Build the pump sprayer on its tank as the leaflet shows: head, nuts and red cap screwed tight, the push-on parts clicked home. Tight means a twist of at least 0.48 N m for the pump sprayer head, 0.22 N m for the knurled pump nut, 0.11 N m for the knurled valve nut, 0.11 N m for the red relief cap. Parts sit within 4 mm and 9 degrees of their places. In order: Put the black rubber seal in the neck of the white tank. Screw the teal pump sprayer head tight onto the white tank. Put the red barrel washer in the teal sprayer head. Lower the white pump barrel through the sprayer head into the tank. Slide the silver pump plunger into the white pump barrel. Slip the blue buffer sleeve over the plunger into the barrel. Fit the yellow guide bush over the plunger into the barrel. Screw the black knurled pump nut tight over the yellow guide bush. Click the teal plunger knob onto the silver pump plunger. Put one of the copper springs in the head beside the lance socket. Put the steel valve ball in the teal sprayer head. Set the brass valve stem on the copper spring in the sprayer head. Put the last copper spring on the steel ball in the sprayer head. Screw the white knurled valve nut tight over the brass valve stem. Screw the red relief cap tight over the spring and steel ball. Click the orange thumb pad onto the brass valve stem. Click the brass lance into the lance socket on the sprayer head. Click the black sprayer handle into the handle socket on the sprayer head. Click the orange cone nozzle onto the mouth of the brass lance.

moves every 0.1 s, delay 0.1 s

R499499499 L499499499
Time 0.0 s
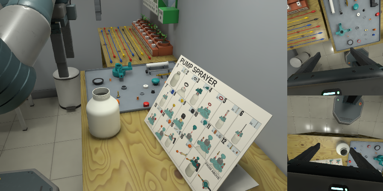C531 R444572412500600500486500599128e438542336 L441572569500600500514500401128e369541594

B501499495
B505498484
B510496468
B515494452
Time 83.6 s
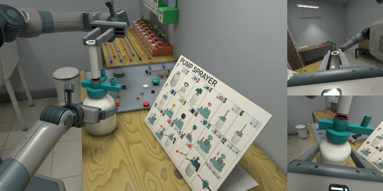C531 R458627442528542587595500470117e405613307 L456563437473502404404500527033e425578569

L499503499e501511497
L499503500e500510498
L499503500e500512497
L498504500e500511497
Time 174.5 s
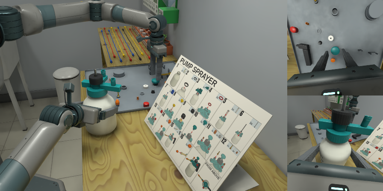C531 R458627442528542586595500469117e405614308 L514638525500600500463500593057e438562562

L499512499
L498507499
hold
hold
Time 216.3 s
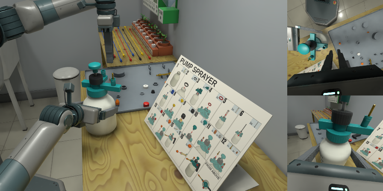C531 R458627442528542586595500469117e405613308 L467592469501600500496500600020e449542550

L485537569500482500500
L485538569501481500503
L485538569501481500500
L486538569501481500500
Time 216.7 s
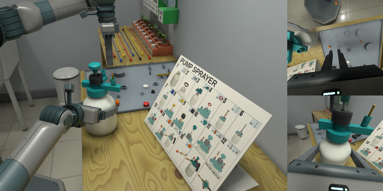C531 R458627442528542586595500469117e405613308 L462604490500600499477500597023e431551567

L486537569501482500500
L486537568501482500500
L486537566501483500500
L486538563501483499500e437508520
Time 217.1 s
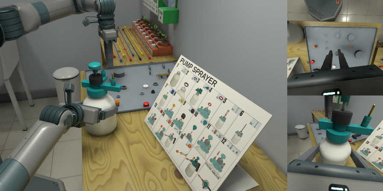C531 R458627442528542586595500469117e405613308 L459616511500600500458500591023e409557579

Re501501500 L488539559500484499500e444507515
L489539553500486499500e453505510
L492535540500490500500e467502506
L494529526501493500500e481500504
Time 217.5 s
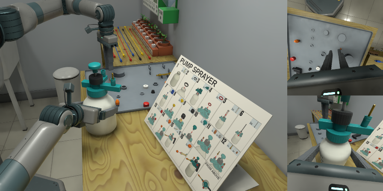C531 R458627442528542586595500469117e405614308 L455628529500600499443500582023e391559585

L496519513e492502501
Le498501501
hold
hold
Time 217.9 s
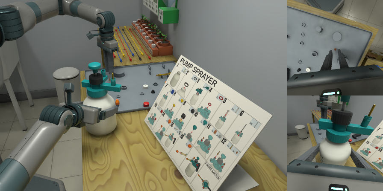C531 R458627442528542586595501469117e405613308 L454636536499600500439500579023e386559586

hold
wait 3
L499506499
L499513499500500499500
L499519499
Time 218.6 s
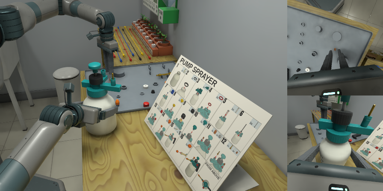C531 R458627442528542586595500469117e405614308 L454636536500600500438500579023e386559586

L499521500
L499520500
L499518499
L499512499
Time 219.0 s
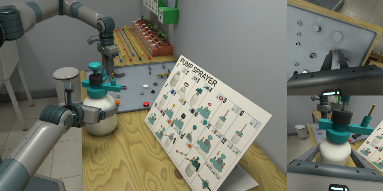C531 R458627442528542586595500469117e405613308 L454643536500600500438500579023e387559586

hold
hold
hold
hold
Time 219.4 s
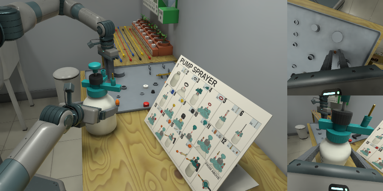C531 R458627442528542586595500469117e405613308 L454646536500600500438500579023e388559586

L499499499500500500485
hold
hold
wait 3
L499488499500501500500
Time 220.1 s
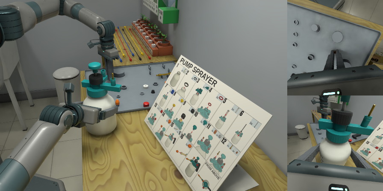C531 R458627442528542586595500469117e405614308 L454646536500600500438500579009e388559586

L500477495500502500500
L501463482500505500500
L502454467500509500500
L503450452500513500500
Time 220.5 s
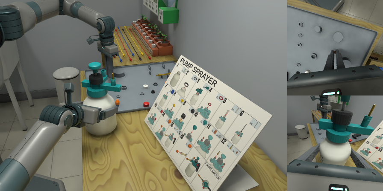C531 R458627442528542586595500469117e405614308 L454639534500600500441500580009e388559586

L504450443500516500500
L504452437500518500500
L504453434500519500500
L504454432500519501500
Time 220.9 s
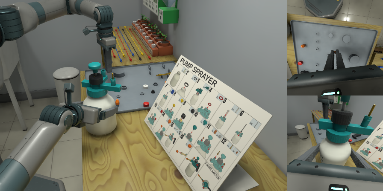C531 R458627442528542587595500469117e405614308 L456624517501600500454500589009e399558583

L504454431500519501500e571486467
L504455431500519501500e572480462
L504455431500519500500
L504455432500520500500
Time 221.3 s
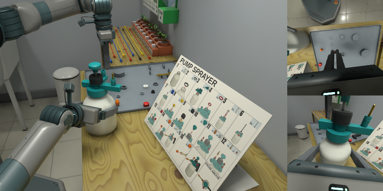C531 R458627442528542587595501469117e405613308 L458611496500600500473500596009e420555574

L504455431500520500500
L504456432500519500500
L504459432500519500500e556471441
L503463434500518500500e549469440
